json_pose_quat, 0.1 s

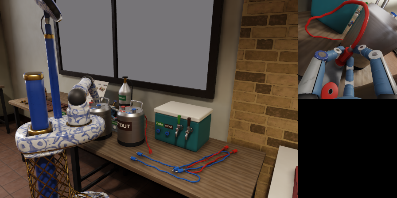R 431 281 147, 56 -81 -19, -82 -57 2, 21, tips 0 -15 149, 17 11 148, -13 16 147. Base. Camera -71 -1327 752, 41 87 -26, 91 -42 1
{"arm": {"position": [0.431, 0.281, 0.147], "rotation": [0.299, 0.688, -0.352, 0.560], "gripper": 0.021, "thumb": [0.000, -0.015, 0.149], "index": [0.017, 0.011, 0.148], "middle": [-0.013, 0.016, 0.147]}, "base": [0.000, 0.000, 0.000]}

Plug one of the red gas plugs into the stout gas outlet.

{"arm": {"position": [0.431, 0.282, 0.138], "rotation": [0.278, 0.679, -0.370, 0.570], "gripper": 0.006, "thumb": [0.000, 0.020, 0.125], "index": [0.009, -0.011, 0.139], "middle": [-0.007, -0.011, 0.138]}}
